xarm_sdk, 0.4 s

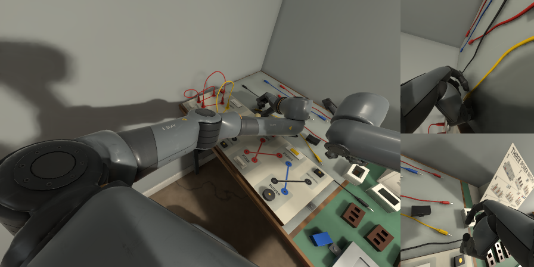R 540 -254 897, -7 2 -100, 42 -91 -5, 10, tips 17 28 108, 26 65 109, 6 44 75, -13 40 67. L 723 32 824, -1 59 -81, -97 -21 -15, 9, tips 17 -28 107, 26 -64 108, 6 -44 75, -13 -40 66. Base. Head 28 52. Camera 130 15 1332, 53 30 -79, 47 -88 -2
right.set_servo_cartesian([539.6, -254.4, 897.1, -177.4, 2.9, 25.1])
right.set_gripper_position(85)
right.move_thumb(17.0, 28.1, 107.9)
right.move_index(25.6, 64.7, 109.1)
right.move_middle(5.6, 43.7, 74.8)
right.move_ring(-13.1, 40.3, 67.0)
left.set_servo_cartesian([723.1, 31.8, 824.1, -169.7, 34.5, -71.6])
left.set_gripper_position(82)
left.move_thumb(16.6, -28.2, 107.4)
left.move_index(25.5, -64.1, 108.5)
left.move_middle(5.6, -43.8, 74.5)
left.move_ring(-13.1, -40.3, 66.3)
base.move(0.0, 0.0, 0.0)
head.move(28.1, 52.0)

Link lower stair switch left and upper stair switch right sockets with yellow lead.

right.set_servo_cartesian([540.4, -254.4, 896.7, -177.3, 3.0, 25.1])
right.set_gripper_position(88)
right.move_thumb(16.9, 27.9, 108.0)
right.move_index(25.2, 64.9, 109.2)
right.move_middle(5.6, 43.7, 75.6)
right.move_ring(-13.1, 41.0, 66.7)
left.set_servo_cartesian([723.3, 31.6, 821.0, -170.2, 34.5, -72.1])
left.set_gripper_position(23)
left.move_thumb(17.7, -33.1, 107.3)
left.move_index(25.5, -60.0, 108.4)
left.move_middle(5.6, -43.8, 74.4)
left.move_ring(-13.1, -40.3, 66.2)
base.move(0.1, 0.0, 0.0)
